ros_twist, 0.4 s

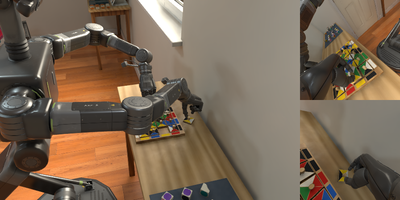R 652 34 50, 0 0 -100, 92 38 0, 12, tips 15 28 125, 15 66 125, 6 43 74, -10 41 66, -22 39 59. L 464 171 57, 0 0 -100, 9 100 0, 2, tips 15 -34 124, 16 -57 126, 6 -45 65, -10 -42 58, -22 -42 52. Base. Camera 275 -806 781, 17 79 -58, 97 -22 -1

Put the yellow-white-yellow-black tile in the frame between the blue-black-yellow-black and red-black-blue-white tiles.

right_twist: {linear: {x: 0.001, y: 0.000, z: -0.048}, angular: {x: 0.00, y: 0.00, z: 0.00}}
right_gripper: {position: 0.002}
right_thumb: {thumb_x: 0.000, thumb_y: 0.018, thumb_z: -0.003}
right_index: {index_x: 0.000, index_y: -0.013, index_z: 0.000}
right_middle: {middle_x: 0.000, middle_y: 0.000, middle_z: 0.000}
right_ring: {ring_x: 0.000, ring_y: 0.000, ring_z: 0.000}
right_little: {little_x: 0.000, little_y: 0.000, little_z: 0.000}
left_twist: {linear: {x: 0.000, y: -0.002, z: -0.044}, angular: {x: 0.00, y: 0.00, z: 0.00}}
left_gripper: {position: 0.000}
left_thumb: {thumb_x: -0.001, thumb_y: 0.008, thumb_z: 0.002}
left_index: {index_x: -0.001, index_y: -0.007, index_z: 0.004}
left_middle: {middle_x: 0.000, middle_y: 0.000, middle_z: 0.000}
left_ring: {ring_x: 0.000, ring_y: 0.000, ring_z: 0.000}
left_little: {little_x: 0.000, little_y: 0.000, little_z: 0.000}
cmd_vel: {linear: {x: 0.000, y: 0.000}, angular: {z: 0.000}}
